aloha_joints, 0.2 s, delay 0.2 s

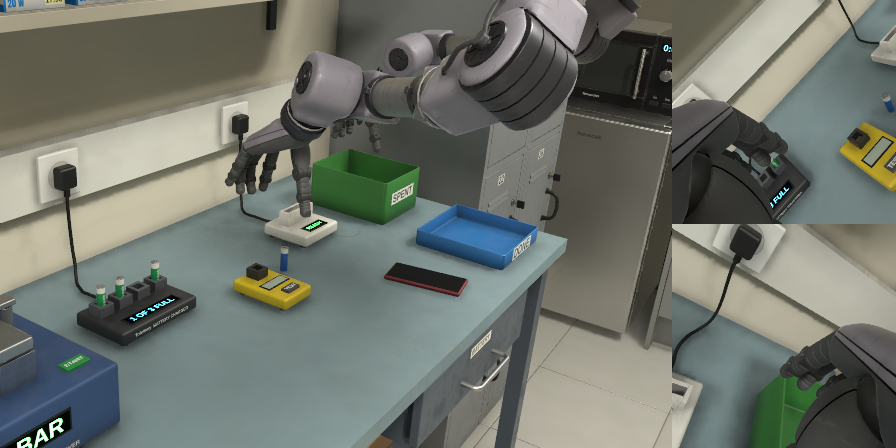R joints 30 -15 50 159 45 -166, 624 2 204, 0 0 -100, 100 0 0, 96, tips 15 -12 123, 26 105 124, 5 106 125, -16 106 122, -40 102 103. L joints -34 44 116 20 -41 28, 339 429 256, 0 0 -100, -100 0 0, 96, tips 15 12 123, 26 -105 124, 5 -106 125, -16 -106 122, -40 -102 103. Torso joints 790. Base. Camera -547 1137 692, 67 -63 -39, -66 -75 7
[-0.600, 0.776, 2.028, 0.344, -0.724, 0.485, 1.00, 0.015, 0.012, 0.123, 0.026, -0.105, 0.124, 0.005, -0.106, 0.125, -0.016, -0.106, 0.122, -0.040, -0.102, 0.103, 0.530, -0.265, 0.878, 2.770, 0.792, -2.905, 1.00, 0.015, -0.012, 0.123, 0.026, 0.105, 0.124, 0.005, 0.106, 0.125, -0.016, 0.106, 0.122, -0.040, 0.102, 0.103, 0.790, 0.000, 0.000, 0.000]

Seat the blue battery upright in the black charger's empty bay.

[-0.604, 0.774, 2.029, 0.343, -0.722, 0.487, 1.00, 0.015, 0.012, 0.123, 0.026, -0.105, 0.124, 0.005, -0.106, 0.125, -0.016, -0.106, 0.122, -0.040, -0.102, 0.103, 0.525, -0.265, 0.884, 2.769, 0.796, -2.907, 1.00, 0.015, -0.012, 0.123, 0.026, 0.105, 0.124, 0.005, 0.106, 0.125, -0.016, 0.106, 0.122, -0.040, 0.102, 0.103, 0.790, 0.027, 0.042, -0.065]
